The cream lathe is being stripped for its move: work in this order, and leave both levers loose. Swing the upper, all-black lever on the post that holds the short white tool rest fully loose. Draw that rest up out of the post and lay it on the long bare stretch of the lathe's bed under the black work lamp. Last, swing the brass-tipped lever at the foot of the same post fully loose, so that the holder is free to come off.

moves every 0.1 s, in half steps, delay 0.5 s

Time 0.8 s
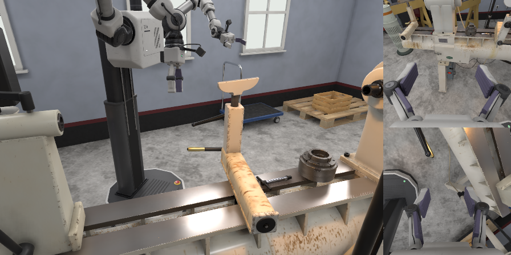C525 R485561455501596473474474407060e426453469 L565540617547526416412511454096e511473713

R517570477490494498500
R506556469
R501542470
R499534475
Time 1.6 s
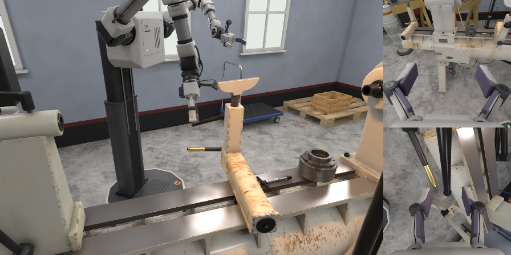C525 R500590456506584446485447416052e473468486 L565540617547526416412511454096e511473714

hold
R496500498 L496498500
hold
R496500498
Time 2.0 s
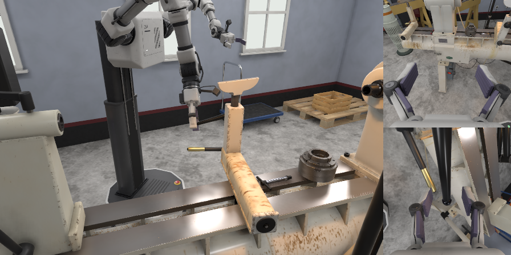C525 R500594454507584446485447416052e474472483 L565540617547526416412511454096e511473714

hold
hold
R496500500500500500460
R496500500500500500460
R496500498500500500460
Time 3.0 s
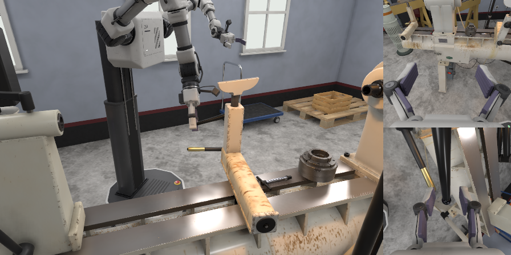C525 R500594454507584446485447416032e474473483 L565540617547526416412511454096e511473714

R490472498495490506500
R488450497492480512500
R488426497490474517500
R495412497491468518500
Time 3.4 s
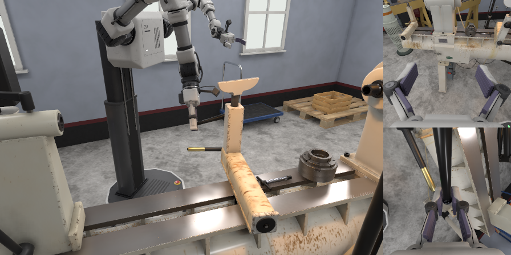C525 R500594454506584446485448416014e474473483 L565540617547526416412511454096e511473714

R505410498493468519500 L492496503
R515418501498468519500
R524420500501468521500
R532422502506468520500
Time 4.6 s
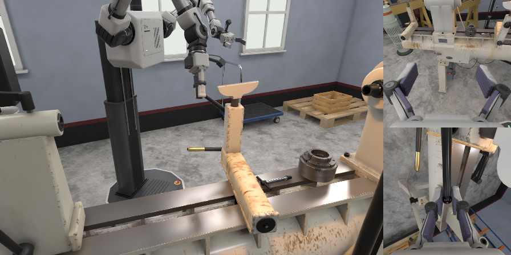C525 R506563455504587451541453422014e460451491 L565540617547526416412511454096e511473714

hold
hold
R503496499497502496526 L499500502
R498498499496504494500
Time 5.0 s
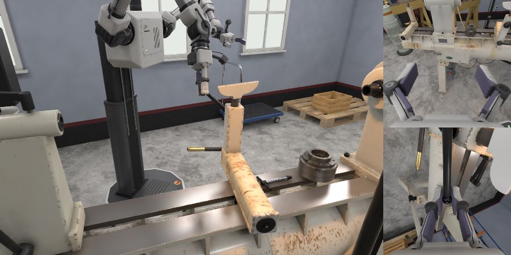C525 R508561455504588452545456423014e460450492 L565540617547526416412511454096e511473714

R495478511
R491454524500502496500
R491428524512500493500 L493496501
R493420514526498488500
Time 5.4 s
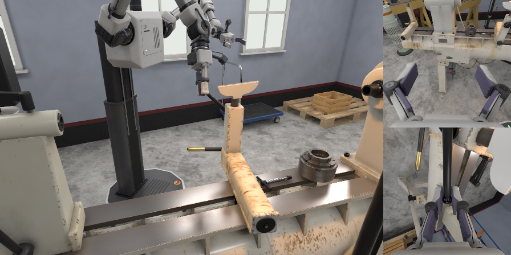C525 R508561455504588452545456423014e460450492 L565540617547526416412511454096e511473714

R499426497535498483500
R506440483538498480500
R514456471540496481500
R522466468540496481500
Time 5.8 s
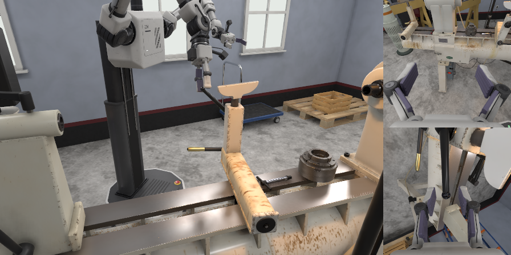C525 R508556458506587451542453422041e458447495 L566540617547526416412511454096e511473714

R528472465538496480500
R531478462538496480500 L497498501
R537486455538496480500
R543492452538498480500
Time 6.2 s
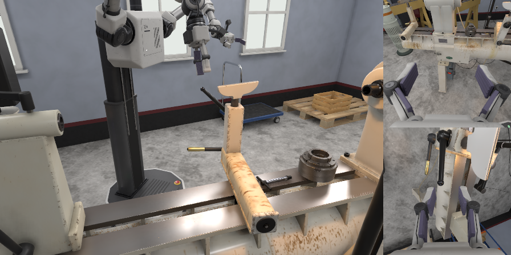C525 R508542457517594471539467414041e441441489 L565540617547526416412511454096e511473714

R548500450538498480500
R551506449535498481500
R542508458527496484500
R531508468519498487500
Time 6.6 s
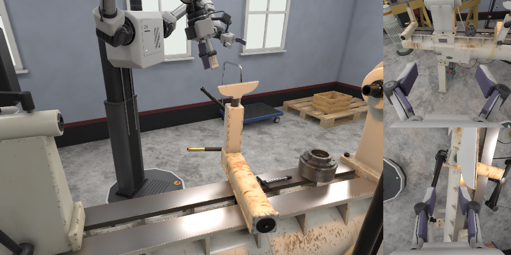C525 R514537450529596497538485409041e432447477 L565540617547526416412511454096e511473714

R516502485
hold
R498496504
hold
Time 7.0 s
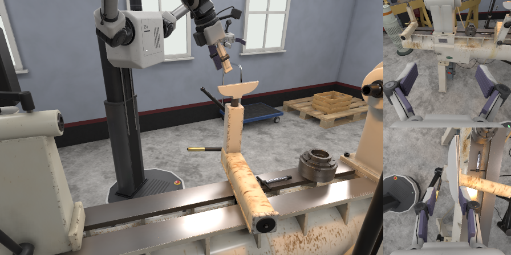C525 R523538440539590520539504408041e438458468 L565540616547526416412511454096e511473714

hold
hold
hold
hold
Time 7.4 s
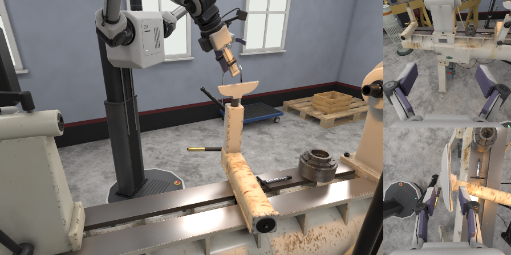C525 R527539437543586526540508409041e442464465 L565540617547526416412511454096e511473714

hold
R507514508
R516532514
R524546516500498500500
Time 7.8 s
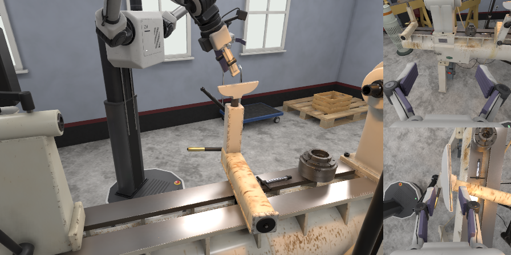C525 R527539437543586526540508409041e443464466 L565540617547526416412511454096e511473714

R522544515
R518540513
R514534513
R512530512
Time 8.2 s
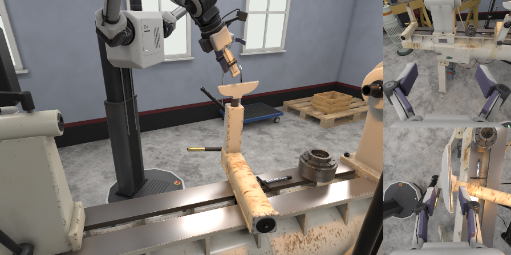C525 R528541438543586526540507409041e445465466 L565540617547526416412511454096e511473714

R511528510
R507518508
hold
hold
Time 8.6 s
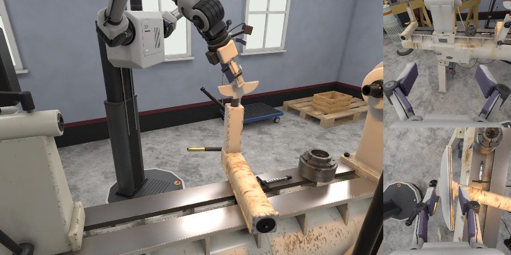C525 R532549440543587526541508409041e449467466 L565540617547526416412511454096e511473714

R496496500500500500460
hold
hold
hold
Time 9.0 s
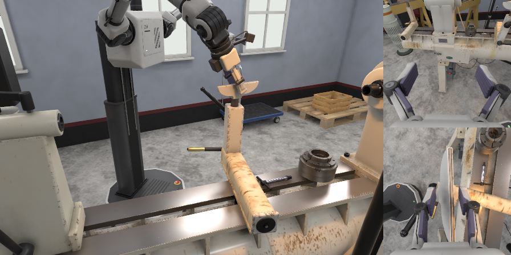C525 R535554442543586526541508409041e453470467 L565540617547526416412511454096e511473714

hold
hold
hold
R497500501
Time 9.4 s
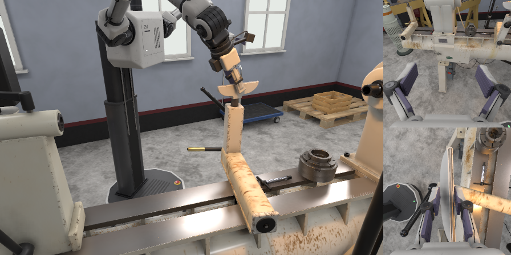C525 R535554441543586526541508409019e453470467 L565540617547526416412511454096e511473714

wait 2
R497490501
R497476501
R497446501
R497414501
R495382502499500497500
R495366502
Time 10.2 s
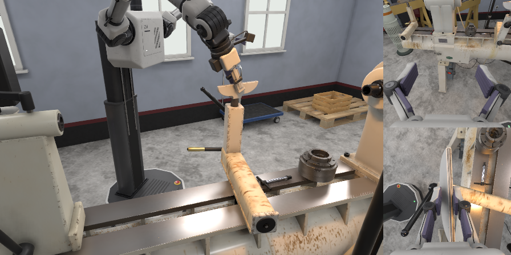C525 R534554441543586527541508409019e453470467 L565540617547526416412511454096e511473714

R495362502
R498376495497502496500
R506434465486508491500
R514498429476514486500
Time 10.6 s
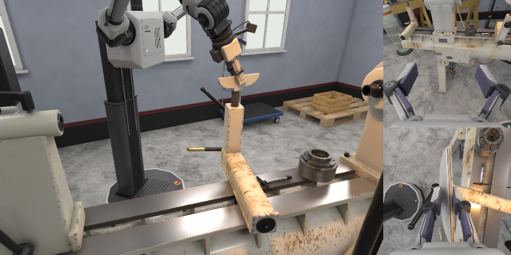C525 R535542441542587527541509409019e450465469 L565540616547526416412511454096e511473715

R513544407470518484500
R512554400467520482500
R506556403464518483500
R500554407461516484500
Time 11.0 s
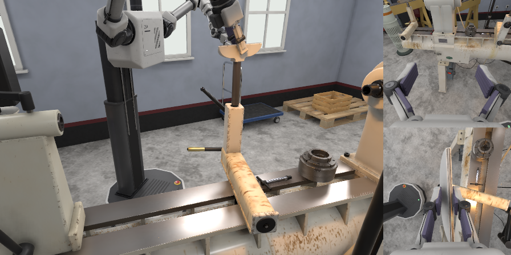C525 R534522441543586526540508409018e448459472 L565540617547526416412511454096e511473714

R495554413460516486500
R490556418460516486500
R483560423459512487500
R477562427458510487500
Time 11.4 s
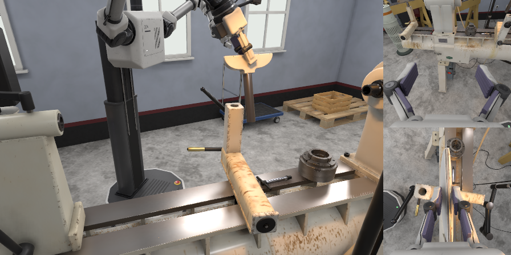C525 R538533420554584501528483406018e448464468 L565540616547526416412511454096e511473714

R470566433457510488500
R464568441457508488500
R453570449457506488500
R445570458457506488500
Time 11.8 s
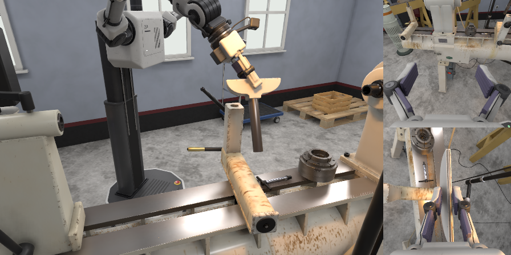C525 R537546404560576475517458411018e447472463 L565540616547526416412511454096e511474715

R432574466458508491500
R427576476458504491500
R418576490460502492500
R414576499461502493500
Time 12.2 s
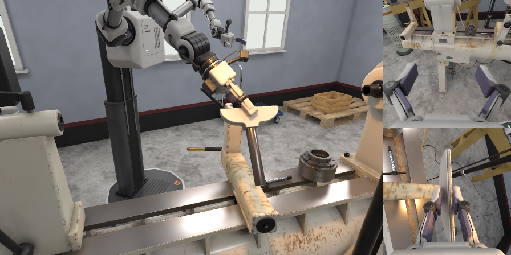C525 R533559393564563456509437423017e446478458 L565540616547526416412511454096e511473715

R409572510465502494500
R407568518466500497500
R406562526468498498500
R404560530468496498500
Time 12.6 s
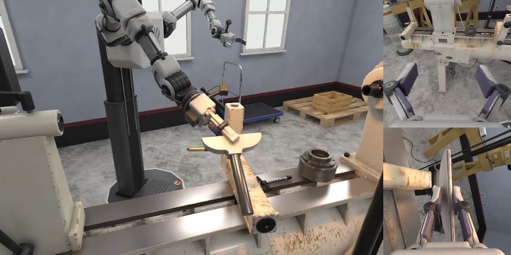C525 R521575386565545439502418442017e443489453 L565540616547526416412511454096e511473715

R403556536470496499500
R403554540471494500500
R407550542475494501500
R416544542477494502500
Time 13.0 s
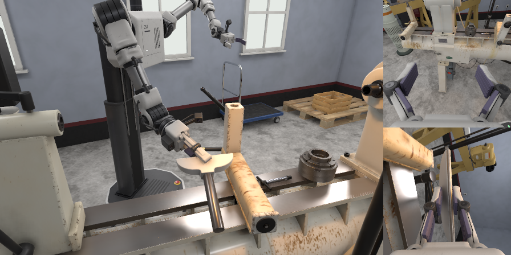C525 R504590387566528431499408462017e439502448 L565540616547526416412511454096e511473715

R429534537479494501500
R449522529484496501500
R473508516
hold
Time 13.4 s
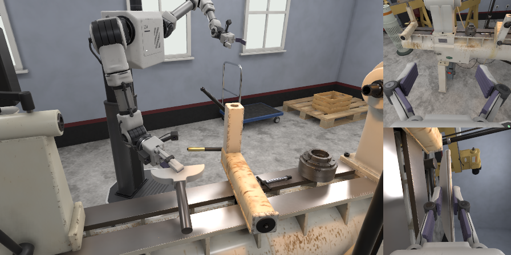C525 R485602394569516430500402479017e435515446 L565540616547526416412511454096e511473714

R498492504
hold
hold
R497512505495500497500
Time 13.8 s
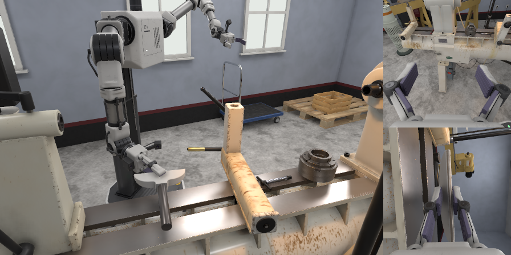C525 R473609400572510431503401488017e433525446 L565540616547526416412511454096e511473714

R498532508494500495500
R499542511
R501536512495498496500
R500526509
R497518507495500497500
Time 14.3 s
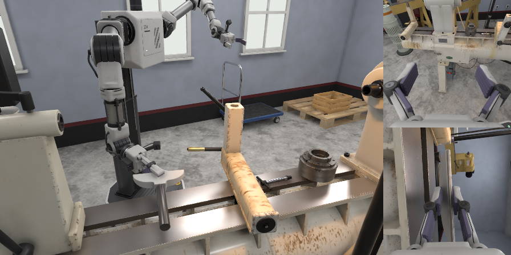C525 R472610400571510431503401488017e433526446 L565540616547526416412511454096e511473714

R497506505
hold
hold
hold
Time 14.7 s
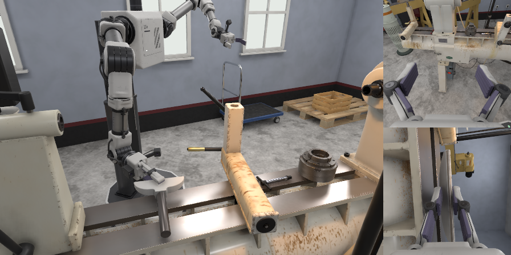C525 R473619402572508431501401489017e441537450 L565540616547526416412511454096e511473714

R498494504496500498500
hold
R499494502498500499512
R499488502
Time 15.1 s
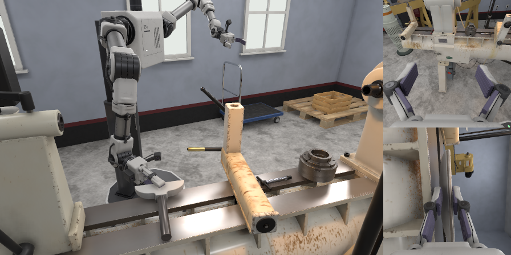C525 R472621402572507431500401490017e443540451 L565540616547526416412511454096e511473714

R496488503
hold
R489496508
R476496522
R459494540
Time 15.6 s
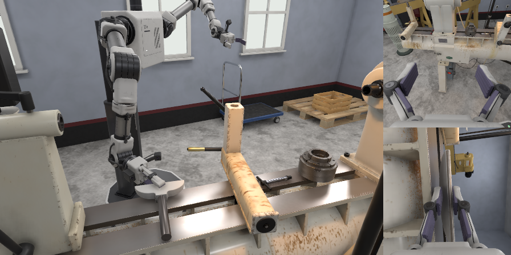C525 R473621402572507431500400490021e443540451 L565540616547526416412511454096e511473714

R444492558
R456488574508502502523
R487484589519504507500
R521480601529506509500
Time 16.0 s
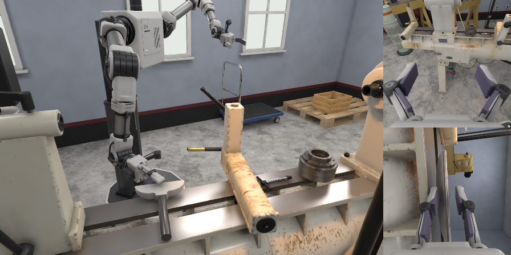C525 R472619402572507431500400490029e442538451 L565540617547526416412511454096e511473714

R541478606532508511500
R548476605534508512500
R550476604537508511500
R550478604537508511500
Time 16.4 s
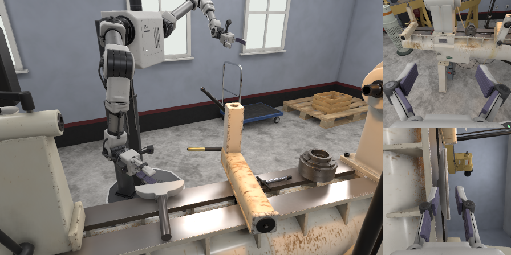C525 R463618414571510430501401487037e438534448 L565540616547526416412511454096e511473714

R554478601537508511500
R559476590538508514500
R567476578538508514500
R573486557534508512500
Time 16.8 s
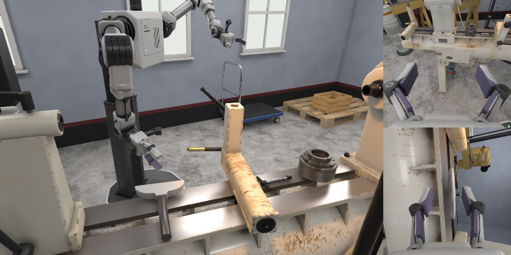C525 R469614431566527430506405469052e441525448 L565540617547526416412511454096e511473714

R575506529527506508500
R564522500519504507500
R547532480
R531530473
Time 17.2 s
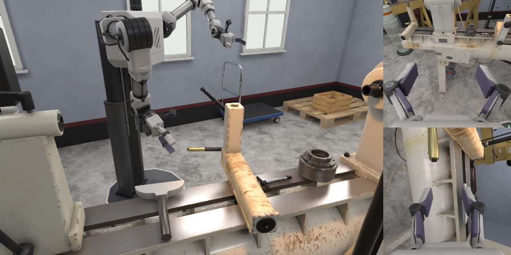C525 R481610452557552436511418444052e460508457 L565540617547526416412511454096e511473714

R521528475
R513518482
hold
hold
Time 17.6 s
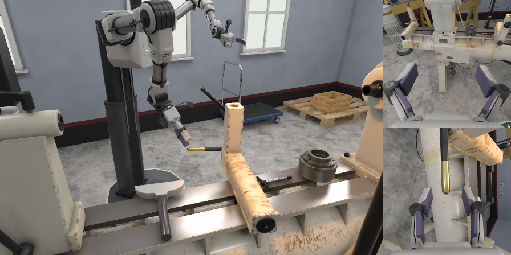C525 R495612456552564444513429431052e472501467 L565540617547526416412511454096e511473714

hold
hold
hold
hold
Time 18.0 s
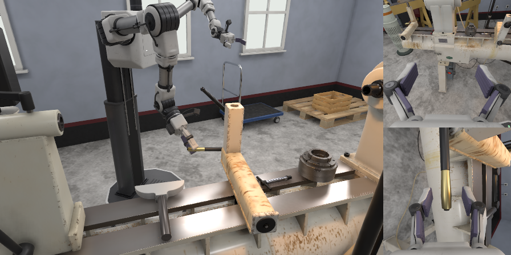C525 R499617452552565444513429430052e473504468 L565540617547526416412511454096e511473714

R498502499501500498480
R498504499501500498460
R497504501500500500460
R497502501500500500460
hold
R498502499500502500500
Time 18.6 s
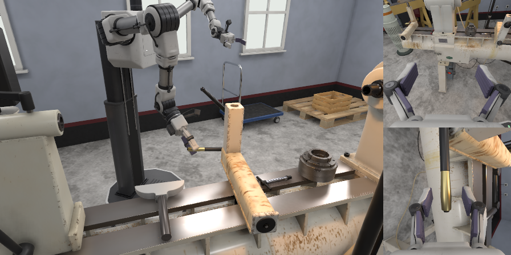C525 R499617452552565444513429430052e473504468 L565540617547526416412511454096e511473714

R497514501500508496500
R498530499501516489500
R500552500503524484500
R504566500507528481500
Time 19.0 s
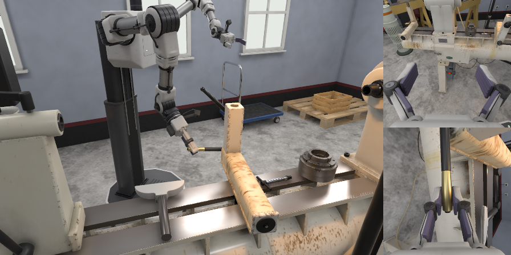C525 R499617452552565444513430430017e473505468 L565540617547526416412511454096e511473714

R511570501509530480500
R517568501514530480500
R523564502516530481500
R530560503518530480500
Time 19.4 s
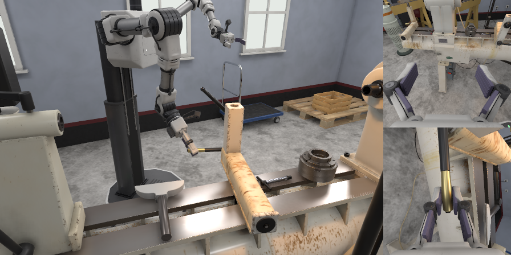C525 R499620452551562441505429430017e476508469 L565540617547526416412511454096e511473714

R536558504521528479500
R539554505523524480500
R544548505525522481500
R544542505524518483500
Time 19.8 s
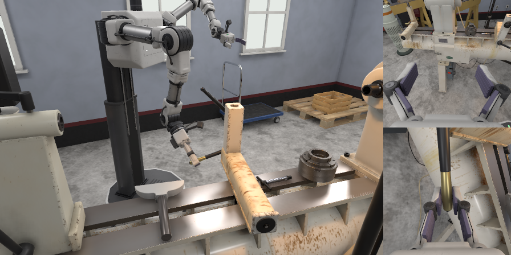C525 R502634452546560434478436426017e486524481 L565540617547526416412511454096e511473714

R538530505520514485500
R530522503516510490500
R517512501
hold
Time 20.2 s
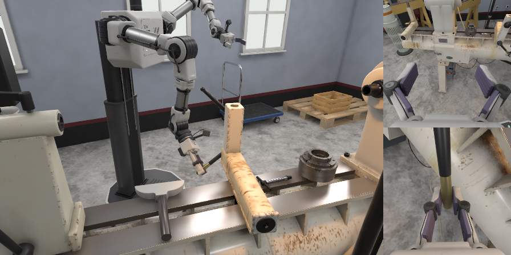C525 R509644453543563435457451424017e489531487 L565540617547526416412511454096e511473714

hold
hold
hold
R499504497500498500528
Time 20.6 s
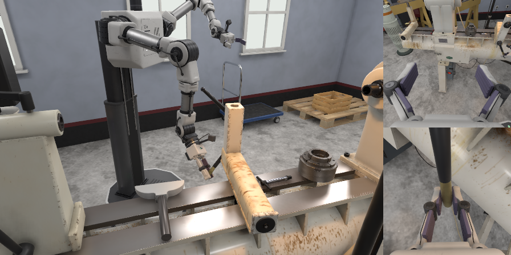C525 R515648454543566439448463423017e490533489 L565540617547526416412511454096e511473714

R494500499497498501500
R482482514
R470458535500500500540
R463436555500500500540 L492496503
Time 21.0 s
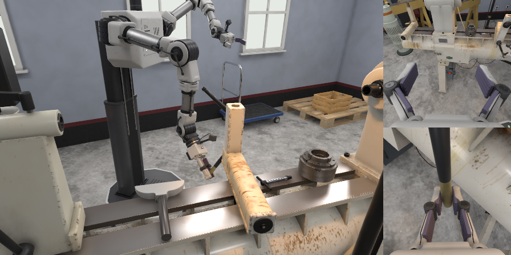C525 R515648454543566439448463423017e490533489 L565540617547526416412511454096e511473714

R459424569500500500540
R460418574
R465422570
R473436556
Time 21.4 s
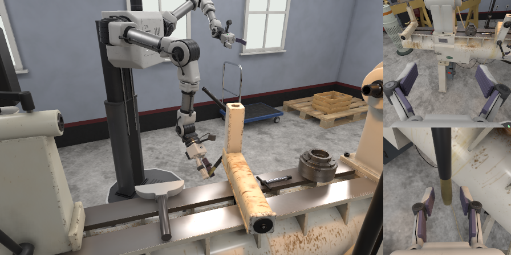C525 R513646455543566438449462423048e490533490 L566540616547526416412511454096e511473714

R478452541
R487474523
R494488508
hold
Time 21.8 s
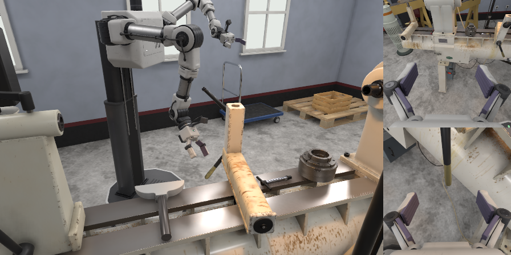C525 R506632468543566439449462423096e494520494 L565540617547526416412511454096e511473714

hold
hold
hold
hold
